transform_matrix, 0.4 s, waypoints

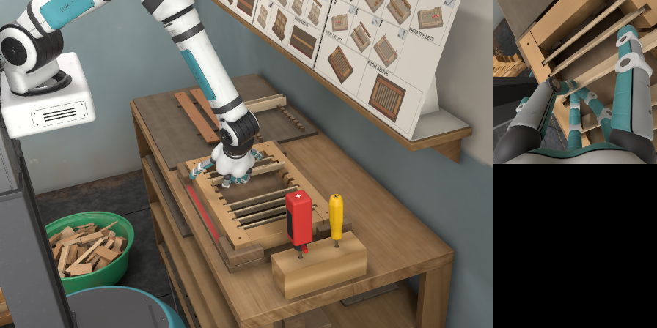R 457 -185 81, 2 57 -82, 2 -82 -57, 3, tips 0 -9 145, 93 -30 144, 6 8 146, -6 8 146, -89 -29 145. Base. Camera 105 -1463 882, 26 83 -50, 94 -34 -8
matrix: 1.000 0.016 0.023 0.457 0.001 -0.823 0.568 -0.185 0.028 -0.568 -0.823 0.081; gripper: 0.003; thumb: 0.000 -0.009 0.145; index: 0.093 -0.030 0.144; middle: 0.006 0.008 0.146; ring: -0.006 0.008 0.146; little: -0.089 -0.029 0.145
base: 0.000 0.000 0.000

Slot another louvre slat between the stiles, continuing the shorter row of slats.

matrix: 1.000 0.018 0.022 0.456 0.002 -0.822 0.570 -0.165 0.029 -0.570 -0.821 0.053; gripper: 0.018; thumb: 0.000 0.018 0.125; middle: -0.008 -0.011 0.129; ring: 0.010 -0.015 0.125
